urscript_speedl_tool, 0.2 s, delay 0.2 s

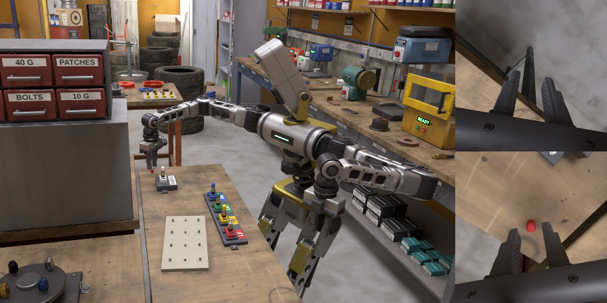R -316 721 1646, 0 100 0, -43 0 -90, 29. L 297 635 1011, 0 100 0, 73 0 -68, 29. Base. Camera 757, 1 36 93, 100 -4 0

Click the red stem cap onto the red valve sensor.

speedl(in_tool([-0.002, -0.001, 0.035, 0.00, 0.00, 0.00]), a=5) # right
rq_move(188) # right
speedl(in_tool([0.000, 0.000, 0.000, 0.00, 0.00, 0.00]), a=5) # left
rq_move(188) # left
set_base([0.000, 0.000, 0.00])
